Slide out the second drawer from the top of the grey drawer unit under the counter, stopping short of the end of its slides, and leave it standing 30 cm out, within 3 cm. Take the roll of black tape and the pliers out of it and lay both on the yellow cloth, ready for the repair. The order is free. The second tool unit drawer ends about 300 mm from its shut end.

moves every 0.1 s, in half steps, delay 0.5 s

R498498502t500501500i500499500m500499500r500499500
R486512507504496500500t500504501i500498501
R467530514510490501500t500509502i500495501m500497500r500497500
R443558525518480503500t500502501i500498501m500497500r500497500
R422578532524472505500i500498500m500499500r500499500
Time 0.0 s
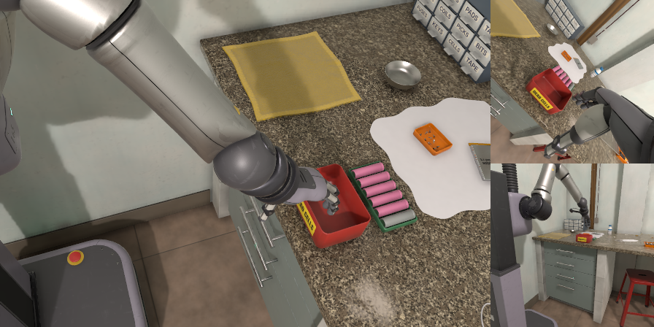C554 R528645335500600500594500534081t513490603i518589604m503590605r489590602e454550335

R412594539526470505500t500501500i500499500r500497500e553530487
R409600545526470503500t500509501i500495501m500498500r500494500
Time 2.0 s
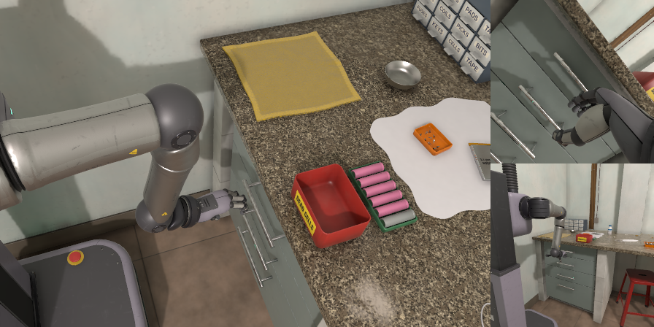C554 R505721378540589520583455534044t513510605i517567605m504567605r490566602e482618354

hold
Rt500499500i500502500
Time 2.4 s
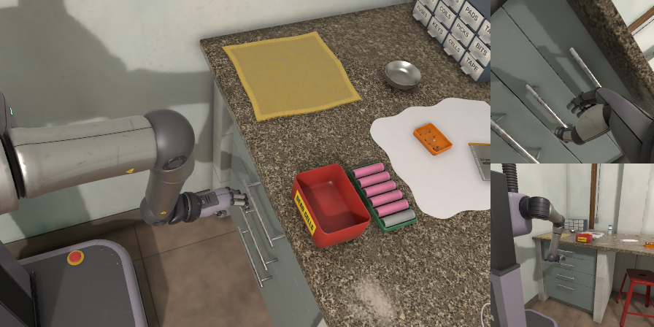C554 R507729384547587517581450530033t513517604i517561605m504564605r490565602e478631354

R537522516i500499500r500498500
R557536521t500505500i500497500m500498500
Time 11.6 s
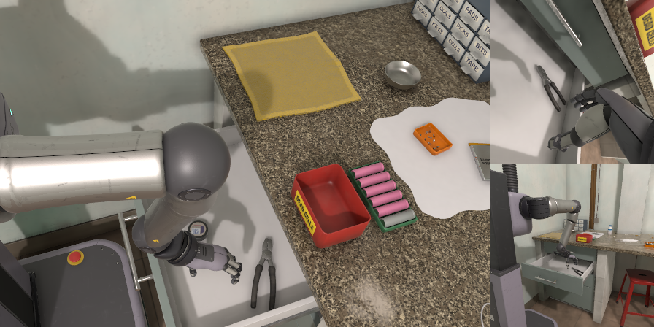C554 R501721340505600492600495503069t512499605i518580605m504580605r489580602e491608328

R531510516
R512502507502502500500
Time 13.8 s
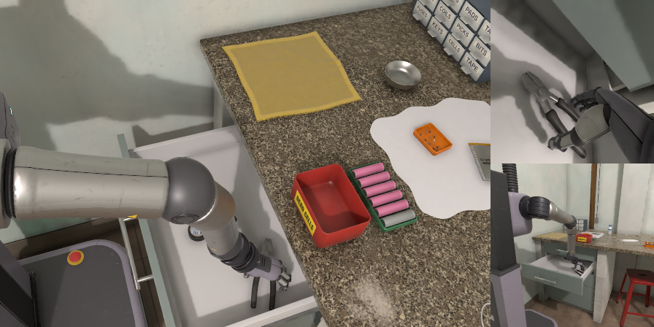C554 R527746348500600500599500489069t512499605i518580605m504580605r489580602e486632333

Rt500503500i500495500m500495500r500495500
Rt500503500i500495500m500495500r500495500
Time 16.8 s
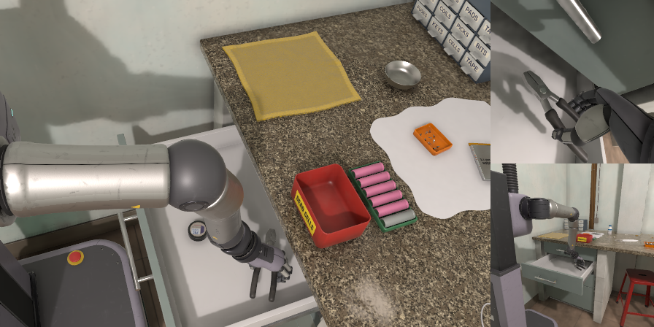C554 R527733349500600500599500488045t514510605i518566605m503568605r490568602e490619331

R436394576494484508500
R449390583494484508500e457400544
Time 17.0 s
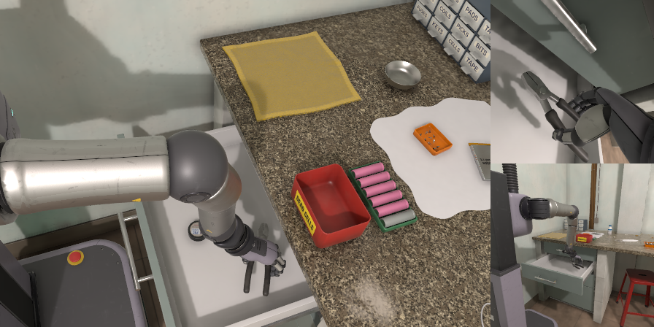C554 R522729351499600499600501490045t513510605i518566605m503568605r490568602e490614332

R455388586494484508500
R461388588494484508500
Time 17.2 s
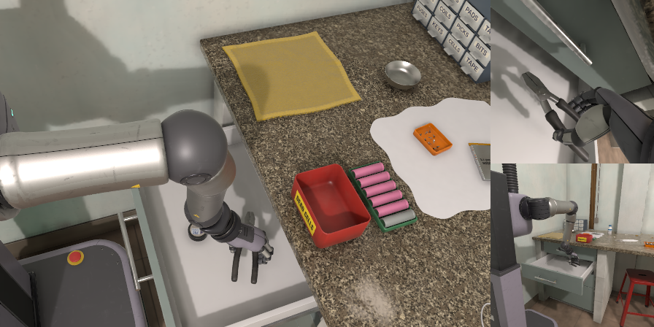C554 R516724354498600499600502492045t512510605i518566605m503568605r490568602e490607334

R465388590494484508500
R469390594494482506500
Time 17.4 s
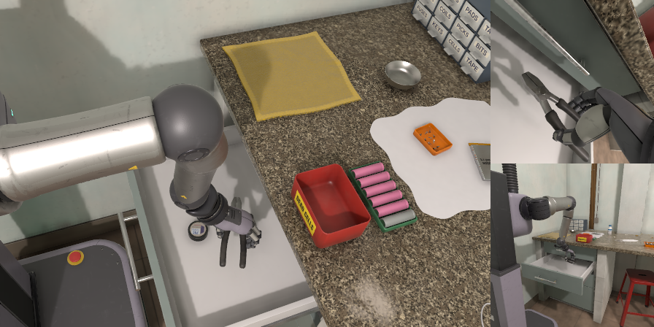C554 R507714361496600497600504497045t512510605i518566605m503568605r490568602e488599338

R474392599496480506500
R486398603496476504500
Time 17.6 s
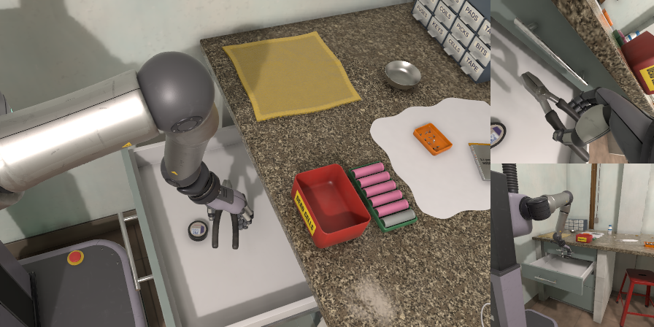C554 R503706367494600495600506502045t512510605i518566605m503568605r490568602e485591342

R500406610498472502500
R519420617500468500500t503540487r500494500
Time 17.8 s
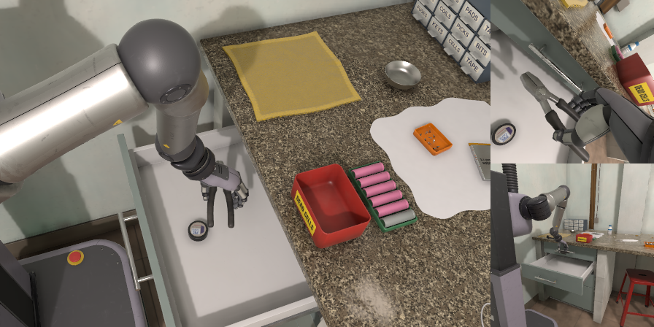C554 R500697374492599493599508506045t512510605i518566605m503568605r490568602e480583345

R535434620504464498500
R553452621506460496500
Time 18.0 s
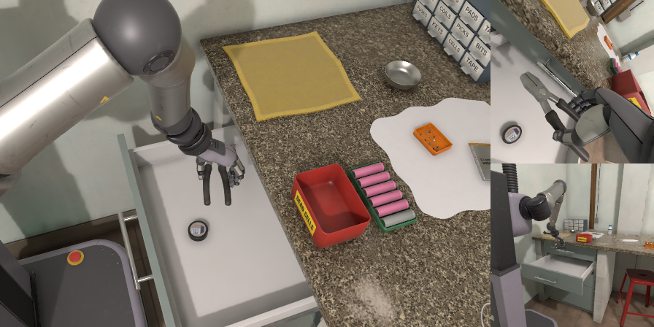C554 R497688382491599491599510511045t512510605i518566605m503568605r490568602e475576347

R567464620508458496500
R578478617510458495500
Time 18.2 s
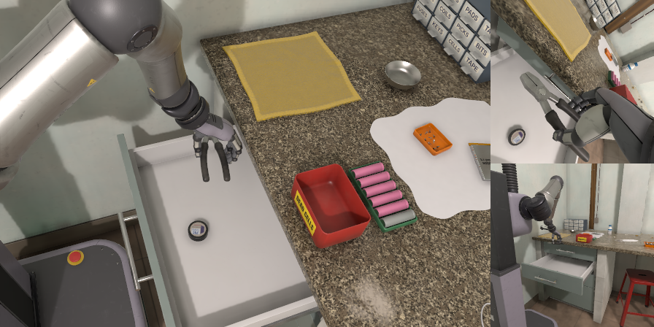C554 R496680390490599489598511516045t512510605i518566605m503568605r490568602e471571349

R586486613512458495500
R588492611514456495500
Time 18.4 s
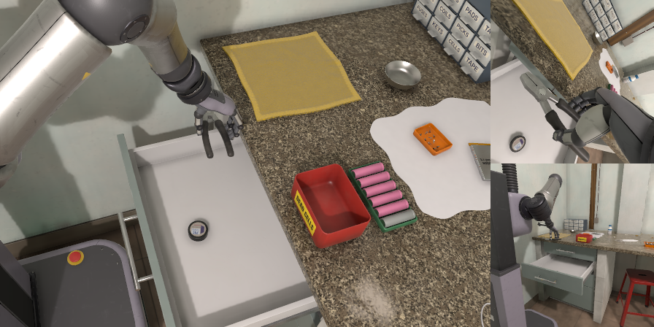C554 R497673399491599488596512525045t512510605i518566605m503568605r490568602e469570349

R590496609514456495500
R583508599514460495500
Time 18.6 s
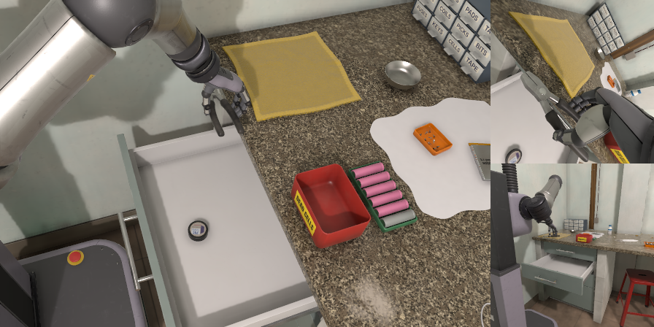C554 R500668409493599488593511535045t512510605i518566605m503568605r490568602e471572350

R571524582512468497500
R547542553508478496500
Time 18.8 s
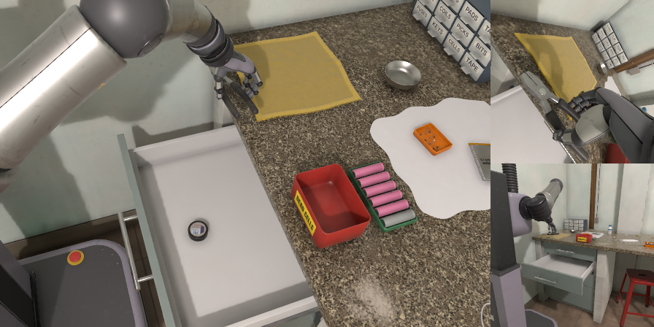C554 R506666419495599490588509546045t512510605i518566605m503568605r490568602e473577352

R527554526t504540487i499475493
R512556509
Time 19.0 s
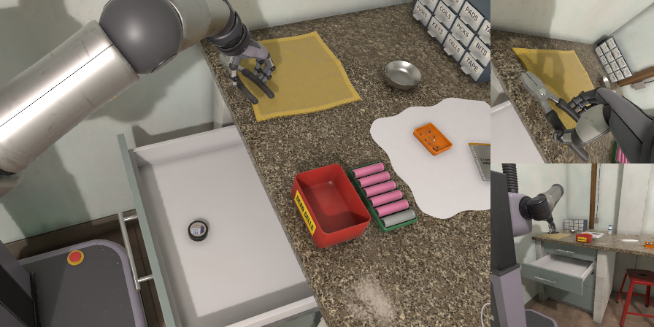C554 R513665428497600493582506556045t512510605i518566605m503568605r490568602e476585354

R504550502
R500534500
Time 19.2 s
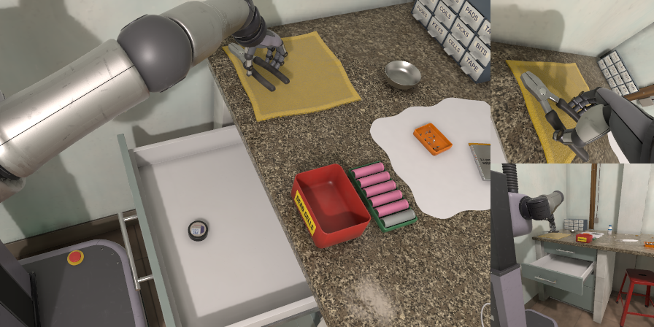C554 R521665437499600496575503566045t512510605i518566605m503568605r490568602e478595357

R498518500
hold
